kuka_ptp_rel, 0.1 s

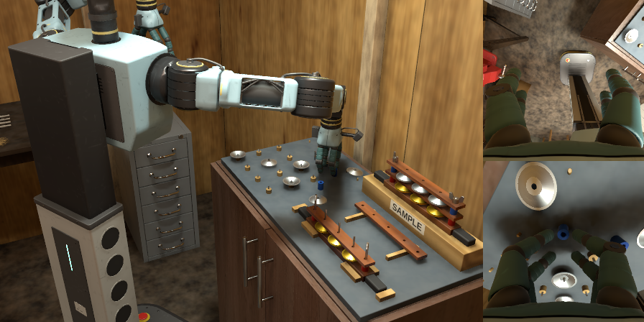R joints 82 63 -104 86 -92 69 8, 490 -383 44, 0 0 -100, -97 -26 0, 24, tips 19 -20 131, 19 19 131, -19 19 131, -19 -20 130. L joints 113 54 -84 121 -66 103 -19, 362 172 332, 0 0 -100, 0 -100 0, 112, tips 19 66 131, 19 -66 131, -19 -66 131, -19 66 131. Torso joints 712. Base. Camera -776 -1010 831, 70 53 -48, 59 -81 -2

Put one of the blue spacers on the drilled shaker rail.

R: PTP_REL {A1 -0.03, A2 -0.03, A3 0.03, A4 -0.05, A5 0.00, A6 0.01, A7 -0.02}
R: GRIP(26.5)
